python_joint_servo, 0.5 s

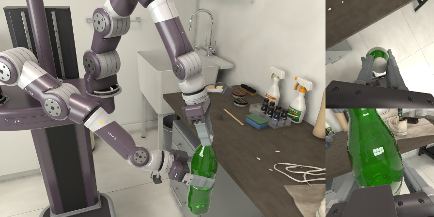R joints -56 78 33 18 -45 -28 35, 407 447 839, 23 92 -32, 97 -24 0, 94. L joints 33 24 5 117 -24 15 -141, 407 440 968, 22 27 -94, 77 -64 0, 30. Torso joints 696. Camera 922 102 1368, -83 31 -45, 34 94 3
right.servo_j([-0.969, 1.369, 0.583, 0.316, -0.791, -0.482, 0.608])
right.gripper.move(0.094)
left.servo_j([0.572, 0.418, 0.093, 2.048, -0.411, 0.259, -2.456])
left.gripper.move(0.030)
torso.move(0.696)

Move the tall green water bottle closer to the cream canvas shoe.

right.servo_j([-0.970, 1.371, 0.584, 0.312, -0.785, -0.484, 0.603])
right.gripper.move(0.074)
left.servo_j([0.571, 0.414, 0.092, 2.050, -0.411, 0.261, -2.455])
left.gripper.move(0.020)
